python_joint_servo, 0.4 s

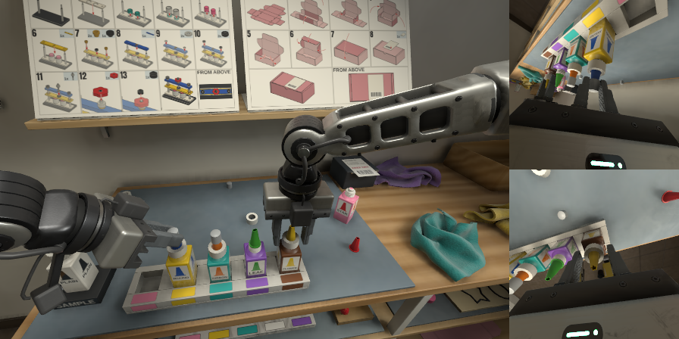R joints 117 33 -119 112 -73 70 74, 397 -119 120, 0 1 -100, -7 -100 -1, 46. L joints 92 63 -91 137 -109 52 -149, 392 101 164, 44 -51 -74, 76 65 0, 18. Torso joints 417. Base. Camera 129 -12 452, 84 -11 -53, -13 -99 0
right.servo_j([2.044, 0.577, -2.072, 1.948, -1.266, 1.225, 1.286])
right.gripper.move(0.046)
left.servo_j([1.611, 1.101, -1.580, 2.391, -1.895, 0.916, -2.595])
left.gripper.move(0.018)
torso.move(0.417)
base.move(0.000, 0.000, 0.000)

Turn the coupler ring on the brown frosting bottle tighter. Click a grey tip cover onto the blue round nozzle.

right.servo_j([2.003, 0.592, -2.022, 1.946, -1.293, 1.266, 0.704])
left.servo_j([1.578, 1.100, -1.598, 2.389, -1.944, 0.897, -2.586])
left.gripper.move(0.011)
